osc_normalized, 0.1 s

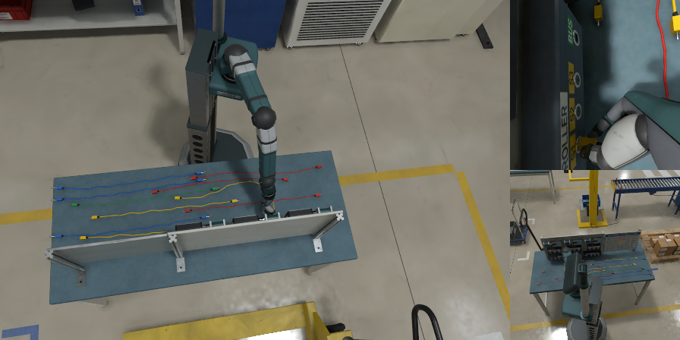R 412 -561 955, 74 -55 -40, -50 -5 -86, 0, tips 14 37 123, 16 59 125, 7 46 62. Base. Camera 200 -1088 2802, 3 38 -92, 98 19 11

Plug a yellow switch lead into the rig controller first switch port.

[0.000, 0.000, 0.000, 0.000, 0.000, 0.000, 1.00, -0.011, -0.065, 0.020, -0.012, 0.062, 0.019, 0.000, 0.000, 0.000, 0.000, 0.000, 0.000]
